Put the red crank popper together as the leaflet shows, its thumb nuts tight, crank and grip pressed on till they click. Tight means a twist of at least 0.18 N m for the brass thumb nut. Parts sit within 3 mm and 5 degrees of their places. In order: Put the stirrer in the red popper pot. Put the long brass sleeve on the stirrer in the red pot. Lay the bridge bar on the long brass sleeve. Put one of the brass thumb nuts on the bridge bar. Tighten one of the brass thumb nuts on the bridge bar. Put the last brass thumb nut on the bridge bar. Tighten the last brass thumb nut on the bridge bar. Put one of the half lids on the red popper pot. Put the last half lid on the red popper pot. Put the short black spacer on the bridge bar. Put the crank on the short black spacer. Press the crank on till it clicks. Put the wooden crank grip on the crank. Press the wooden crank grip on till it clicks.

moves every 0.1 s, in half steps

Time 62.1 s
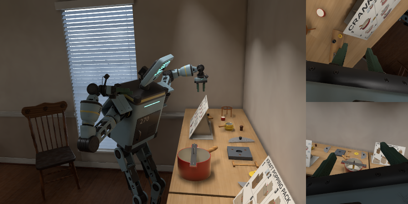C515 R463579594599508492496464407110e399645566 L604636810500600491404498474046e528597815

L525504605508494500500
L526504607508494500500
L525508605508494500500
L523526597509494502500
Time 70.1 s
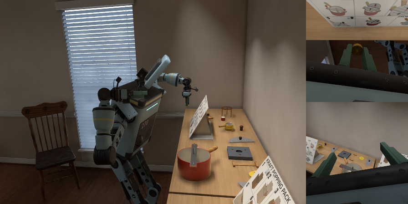C515 R484579572598508518520464409110e431645529 L568660780500600500462500408025e494595802

L507500394500478500500e544502500
L507500394500478500500e552510502
L507498394498476500500
L505500394498476500500
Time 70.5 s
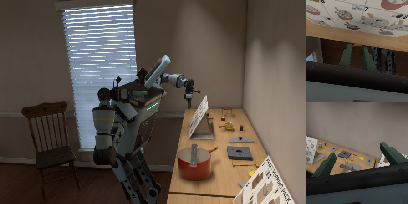C515 R484579572598508518520464409110e430645529 L569660756500600500478500402025e505596802

L503500394500478500500
L501500394500478500500
L499500396500478500500
L497500404500480500500
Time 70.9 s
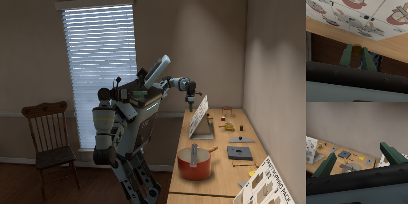C515 R484579572598508518520464409110e430645529 L569660733500600501494501400025e526608799

L497500416498480500500
L495502418498480502500e607628435
L495502406500480502500e607592415
L493498394502480500500e605552401
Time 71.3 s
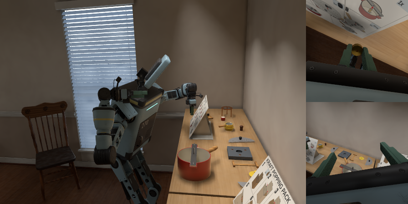C515 R484579573598508518520464409110e431645529 L567661713500600500510500400025e549633786

L491498392502478500500e591518401
L489500392500478500500e577496405
L487498394498478498500e565478409
L485500396498476498500e555468409
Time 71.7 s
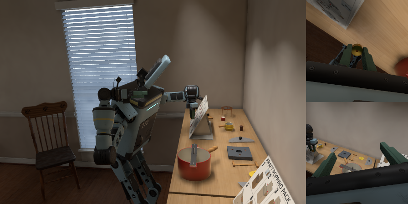C515 R484579572598508518520464409110e431645529 L565660690500600501526501404025e567634764

L485500394498476500500e547458410
L487500394498478500500e539448408
L487500394498478500500e531442408
L487498394498478500500e523446404
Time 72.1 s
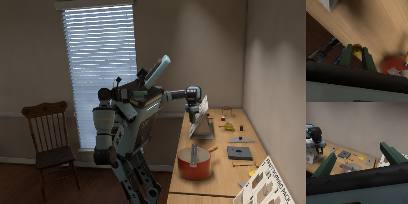C515 R484579572598508518520464409110e431645529 L561661667501600501543501410025e576623743

L487498396498478500500e515466400
L487500394498478500500e509484396
L487500394498478500500
L487500394498478500500
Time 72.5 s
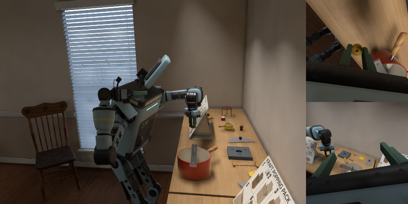C515 R484579572598508518520464409110e431645529 L558661644500600501557501418025e578617719

L487500394498478500500
L487500394498478500500
L487498394498478500500
L487504398498478500500
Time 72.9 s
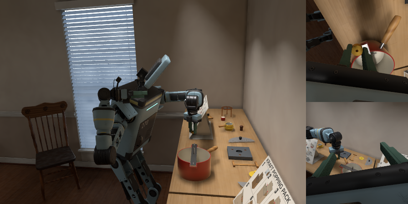C515 R484579572598508518520464409110e431645529 L555661620500600501570501429025e573616697

L489516412498482500500
L491532434498486500500
L498546468
L502548492
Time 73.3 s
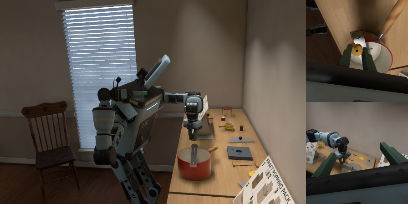C515 R484579572598508518520464409110e431645529 L553668609500600501576501435025e568619684

L500528502
L500506502
hold
hold
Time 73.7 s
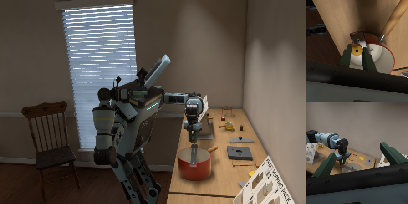C515 R484579572598508518520464409110e431645529 L553670609500600501576500435025e568621684

L510504512
L518508520
L514510516
L504510506
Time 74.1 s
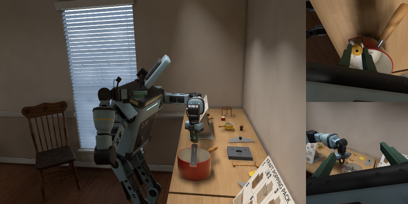C515 R484579572598508519520464409110e431645529 L556672612500600500576500435025e570622687

L500510500
L500512498
L500514500
L500512500
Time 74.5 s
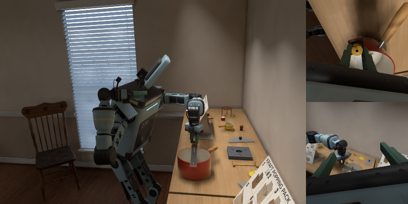C515 R484579572598508518520464409110e431645529 L556675612500600501576500435025e570623687

L500506500
L500502500
hold
hold
L500500500500544500500
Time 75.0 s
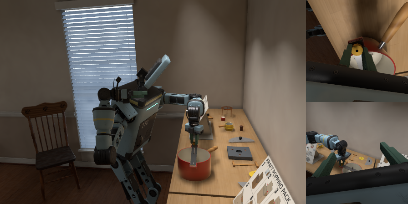C515 R484579572598508518520464409110e431645529 L556675612500600500573500432025e570623687

L500500500500588500500
L500500500502602500500
L500500500502602500500
L500500500502604500500
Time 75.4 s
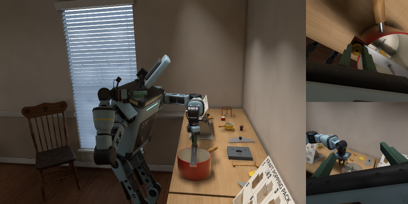C515 R484579572598508518520464409110e431645529 L556675612500600500505500400025e570623688

L500500500502604502500
L500500500504604502500
L500500500504604500500
L500500498502606500500
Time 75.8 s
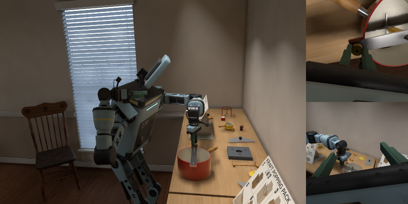C515 R484579572598508518520464409110e431645529 L556675612500600500432500427025e570623688

L500500498502604500500
L500500498502604500500
L500500498504604500500
L500500498502604500500
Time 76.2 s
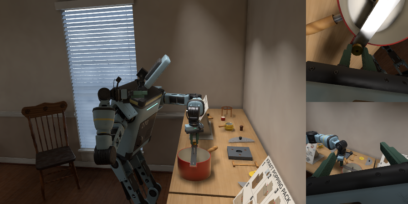C515 R484579572598508518520464409110e431645529 L556676612500600500400500496025e570623688

L500500498502604500500
L500500498502606500500
L500500498502606500500
L500500498502604500500
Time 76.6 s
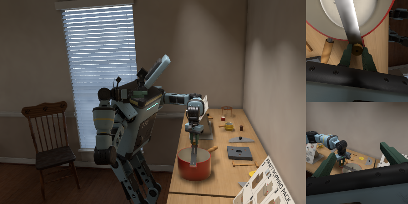C515 R484579572598508518520464409110e431645529 L556676612500600500428500569025e570623688

L500500498502604502500
L500500498502604502500
L498500498502604502500
L498500498502604502500
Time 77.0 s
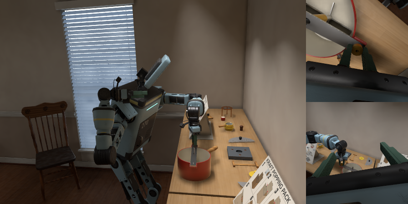C515 R484579572598508518520464409110e431645529 L556676612500600500498500600025e570623688

L498500500504604502500
L498500500504604500500
L498500500504604500500
L500500500504606500500
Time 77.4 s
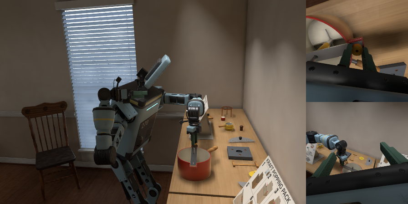C515 R484579572598508518520464409110e431645529 L556676612500600500570500572025e570623688

L500500500504604500500
L500498500504604500500
L500498500502598500500
L500498500502560500500
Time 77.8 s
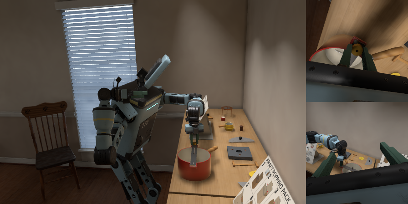C515 R484579572598508518520464409110e431645529 L556676612500600500600500507025e570623688

L500498500502520500500
hold
hold
L500500500500500500511
hold
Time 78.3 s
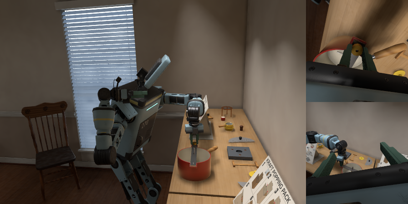C515 R484579572598508518520464409110e431645529 L556676612500600500600500503026e570623688

hold
hold
hold
hold
L500502500500492500500
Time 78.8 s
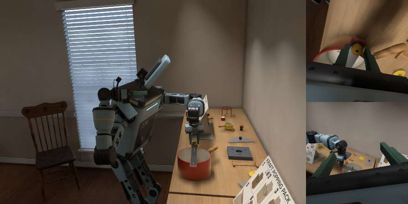C515 R484579572598508518520464409110e431645529 L556676612500600500600500504036e570623688

L500502500500456500500
L500502500500418500500
L500500500500400500500
L500500500498398498500
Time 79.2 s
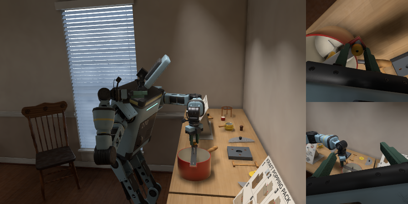C515 R484579572598508518520464409110e431645529 L556676612500600500580500561036e570623687

L500500500498398498500e500494500
L500500500498396500500
L500500500498396500500
L500500500500398500500
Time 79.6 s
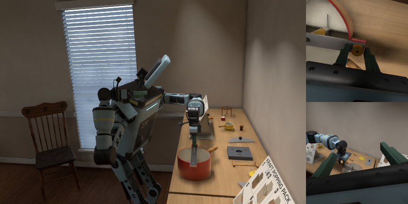C515 R484579572598508518520464409110e431645529 L556676612500600500523500597036e570623688

L500500500500398500500
L500500500498396500500
L500500500498396498500
L500500500498396498500
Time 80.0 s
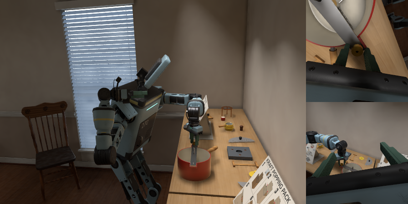C515 R484579572598508518520464409110e431645529 L556676612500600500439500580036e570623688

L500500500498398500500
L500500500498398500500
L500500500500398500500
L500500500500396500500
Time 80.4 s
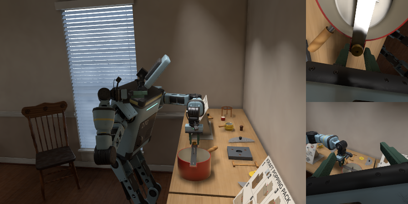C515 R484579572598508518520464409110e431645529 L556676612500600500401500514036e570624687

L500500500498396498500
L500500500498398498500
L500500500500398500500
L500500500500396500500
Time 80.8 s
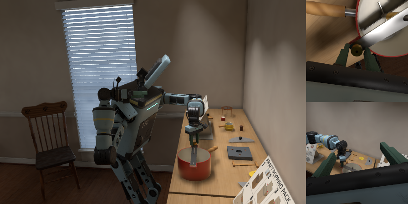C515 R484579572598508518520464409110e431645529 L556676612500600500420500440036e570624687

L500500500498396498500e500494500
L500500500498398498500
L500500502498398500500
L500500500498396500500
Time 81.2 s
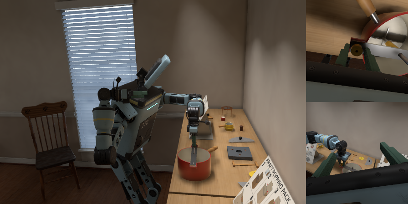C515 R484579572598508518520464409110e431645529 L556676612500600500486500401036e570624688

L500500500500396500500
L500500500500396500500
L500500500498396500500
L500500500498404498500
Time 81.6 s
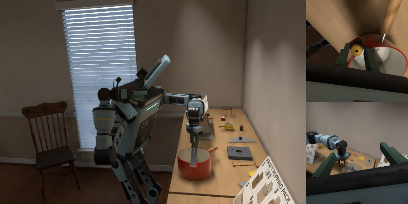C515 R484579572598508518520464409110e431645529 L556676612500600500560500420036e570624688

L500500500500442500500
L500500500500480500500
L500500500
L500500500500500500481
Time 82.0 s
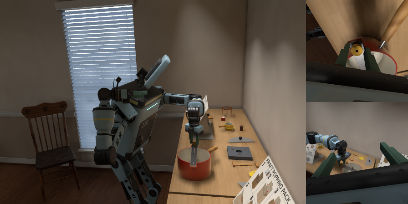C515 R484579572598508518520464409110e431645529 L556676612500600500573500432036e570624688

hold
hold
hold
L500500500500508500500
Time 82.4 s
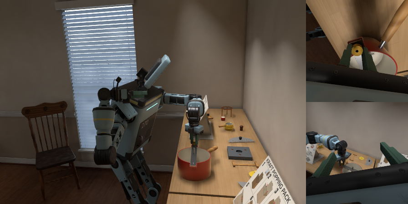C515 R484579572598508518520464409110e431645529 L556676612500600500573500431025e570624688

L500500500500544500500
L500500500502582500500
L500500500502600500500
L500500500502604500500
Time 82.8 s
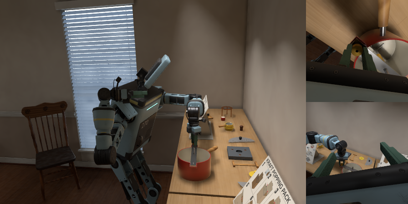C515 R484579572598508518520464409110e431645529 L556676612500600500520500402025e570624688

L500500500502604500500
L500500500502602502500
L500500498504602500500
L500500498504604500500
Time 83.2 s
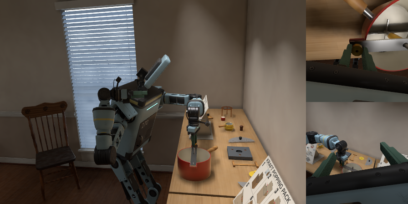C515 R484579572598508518520464409110e431645529 L556676612500600500445500416025e570624688

L500500498502604500500
L500500498502604500500
L500500498502604500500
L500500498502604500500
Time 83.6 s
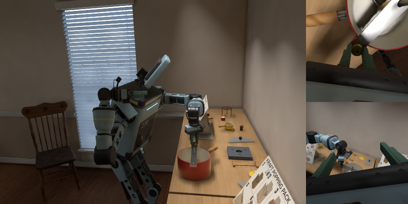C515 R484579572598508518520464409110e431645529 L556676612500600500402500480025e570624688

L500500498502604500500
L500500498502604500500
L500498498502602500500
L500498498502602500500
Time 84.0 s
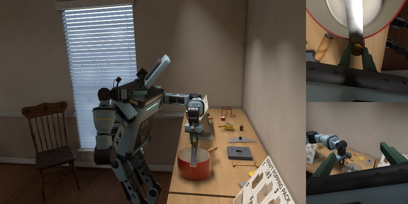C515 R484579572598508518520464409110e431645529 L556676612500600500416500555025e570624688

L500498498502604500500
L500498498502604502500
L500498498502604502500
L500498498502602500500
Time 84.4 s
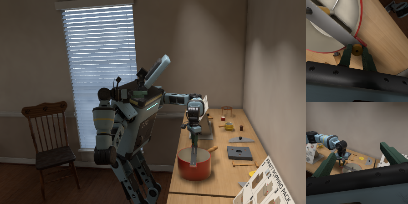C515 R484579572598508518520464409110e431645529 L556676612500600500480500598025e570623688

L500498498502604500500
L500498498502604502500
L500498498502602500500
L500498500502604500500
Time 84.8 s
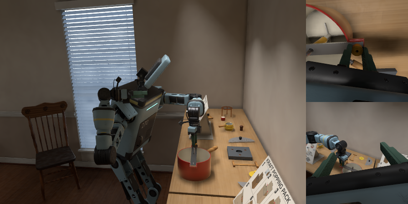C515 R484579572598508518520464409110e431645529 L556676612500600499555501584025e570623688

L500498500504604500500
L500498500504604500500
L500498500502602500500
L500498500502596500500
